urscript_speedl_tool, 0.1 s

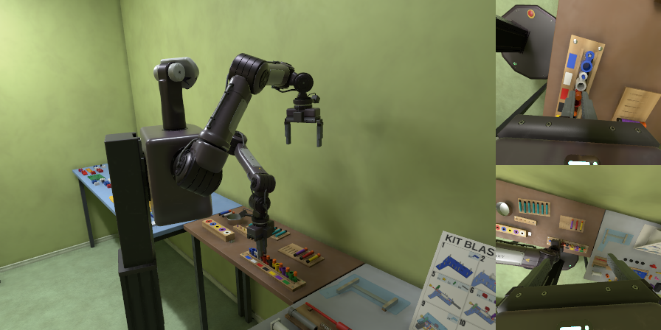R 186 254 1238, 0 100 0, 82 0 -58, 110. L 21 691 1253, 1 100 -1, 70 0 71, 12. Base. Camera 741, -1 26 97, 100 5 0

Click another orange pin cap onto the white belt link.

speedl(in_tool([0.000, 0.000, 0.000, 0.00, 0.00, 0.00]), a=5) # right
rq_move(0) # right
speedl(in_tool([-0.001, -0.001, -0.011, 0.00, 0.00, 0.00]), a=5) # left
rq_move(255) # left
set_base([0.000, 0.000, 0.00])
